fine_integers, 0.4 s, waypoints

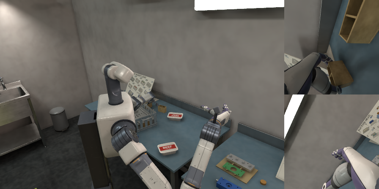R 534 -133 508, 3 100 6, 99 -3 -13, 96, tips 15 -12 123, 21 106 124, 4 106 125, -13 107 122, -28 104 102. L 359 905 54, -44 50 -74, -75 -66 0, 75, tips 15 -3 125, 23 -94 126, 7 -94 125, -10 -40 62, -21 -39 56. Base. Camera 78 -978 1013, 11 91 -41, 98 -15 -9
53397,-13262,50785,-12468,-10530,-11618,9600,1494,-1205,12306,2111,10565,12424,394,10633,12532,-1255,10669,12162,-2813,10437,10222,35908,90514,5449,-24437,11087,9393,7529,1544,-334,12498,2334,-9370,12588,650,-9356,12529,-964,-4016,6216,-2074,-3919,5628,0,0,0

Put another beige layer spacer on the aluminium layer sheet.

53423,-13257,50726,-12472,-10540,-11617,9600,1492,-1200,12307,2112,10562,12425,393,10631,12533,-1256,10666,12164,-2814,10435,10224,35908,90514,6449,-24438,11086,9392,6044,1561,-1960,12496,2273,-8644,12693,652,-8442,12453,-956,-4105,5664,-2117,-4054,5228,-4,7,6
